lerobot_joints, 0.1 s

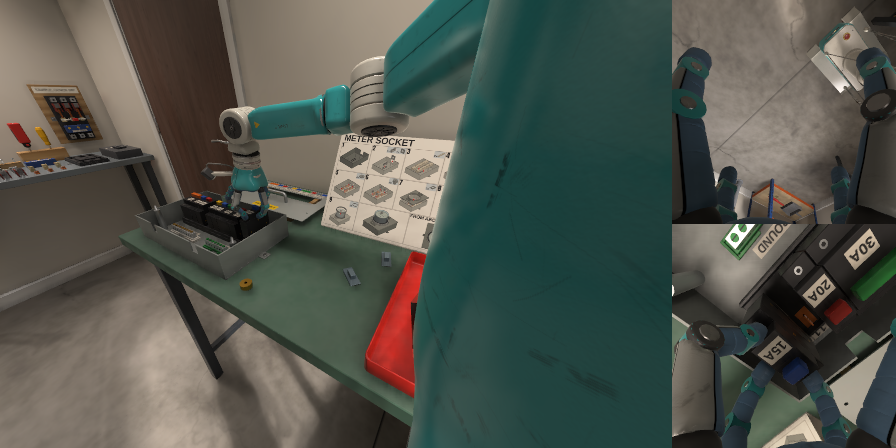R joints 50 48 -46 57 -114 76 -77, 574 -426 100, 12 -1 -99, 1 -100 1, 40, tips 0 -26 121, 94 0 110, 0 28 122, -20 0 122. L joints 96 53 -64 83 -77 106 -37, 494 217 447, 0 0 -100, 0 -100 0, 126, tips 0 73 123, 73 0 123, 0 -73 123, -73 0 123. Torso joints 599. Base. Head -60 30. Camera 122 -79 368, 43 -75 -50, -87 -50 0
{"right_j1.pos": 50.2, "right_j2.pos": 47.8, "right_j3.pos": -46.5, "right_j4.pos": 57.4, "right_j5.pos": -113.9, "right_j6.pos": 76.0, "right_j7.pos": -76.9, "right_grip.pos": 32, "right_thumb_x.pos": 0.0, "right_thumb_y.pos": -25.6, "right_thumb_z.pos": 121.2, "right_index_x.pos": 93.7, "right_index_y.pos": 0.0, "right_index_z.pos": 109.6, "right_middle_x.pos": 0.0, "right_middle_y.pos": 28.3, "right_middle_z.pos": 121.7, "right_ring_x.pos": -19.6, "right_ring_y.pos": 0.0, "right_ring_z.pos": 121.6, "left_j1.pos": 95.9, "left_j2.pos": 53.4, "left_j3.pos": -64.1, "left_j4.pos": 83.1, "left_j5.pos": -76.7, "left_j6.pos": 106.3, "left_j7.pos": -36.9, "left_grip.pos": 100, "left_thumb_x.pos": 0.0, "left_thumb_y.pos": 72.7, "left_thumb_z.pos": 123.1, "left_index_x.pos": 72.8, "left_index_y.pos": 0.0, "left_index_z.pos": 123.1, "left_middle_x.pos": 0.0, "left_middle_y.pos": -72.8, "left_middle_z.pos": 123.1, "left_ring_x.pos": -72.8, "left_ring_y.pos": 0.0, "left_ring_z.pos": 123.1, "t1.pos": 599.0, "forward.pos": 0.0, "left.pos": 0.0, "turn_left.pos": 0.0, "pan.pos": -60.0, "tilt.pos": 30.0}

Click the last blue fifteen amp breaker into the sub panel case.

{"right_j1.pos": 50.7, "right_j2.pos": 46.8, "right_j3.pos": -47.0, "right_j4.pos": 55.6, "right_j5.pos": -113.9, "right_j6.pos": 76.1, "right_j7.pos": -77.6, "right_grip.pos": 20, "right_thumb_x.pos": 0.0, "right_thumb_y.pos": 11.1, "right_thumb_z.pos": 93.4, "right_index_x.pos": 94.0, "right_index_y.pos": 0.0, "right_index_z.pos": 109.4, "right_middle_x.pos": 0.0, "right_middle_y.pos": -21.0, "right_middle_z.pos": 74.7, "right_ring_x.pos": -20.2, "right_ring_y.pos": 0.0, "right_ring_z.pos": 121.8, "left_j1.pos": 95.9, "left_j2.pos": 53.4, "left_j3.pos": -64.1, "left_j4.pos": 83.1, "left_j5.pos": -76.7, "left_j6.pos": 106.3, "left_j7.pos": -37.0, "left_grip.pos": 100, "left_thumb_x.pos": 0.0, "left_thumb_y.pos": 72.7, "left_thumb_z.pos": 123.1, "left_index_x.pos": 72.8, "left_index_y.pos": 0.0, "left_index_z.pos": 123.1, "left_middle_x.pos": 0.0, "left_middle_y.pos": -72.8, "left_middle_z.pos": 123.1, "left_ring_x.pos": -72.8, "left_ring_y.pos": 0.0, "left_ring_z.pos": 123.1, "t1.pos": 599.0, "forward.pos": 0.1, "left.pos": 0.0, "turn_left.pos": 0.0, "pan.pos": -59.9, "tilt.pos": 29.9}
